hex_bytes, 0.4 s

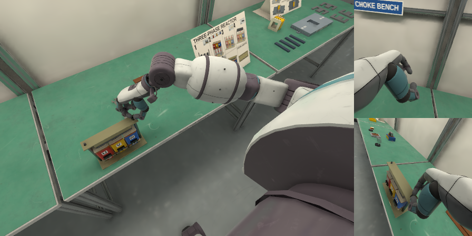R -173 572 382, -6 98 -19, -97 -1 25, 0, tips 26 45 133, 27 72 137, 9 56 78. L -790 357 212, 12 67 73, 84 32 -43, 18, tips 24 -31 134, 25 -86 135, 8 -54 93. Base. Camera 1500, 0 83 55, 100 0 0

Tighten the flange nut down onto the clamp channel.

8057EC7FF77F7F7A7FFFF800800800800800800800800800800800800800800800D84800800800800800800800800800800800800
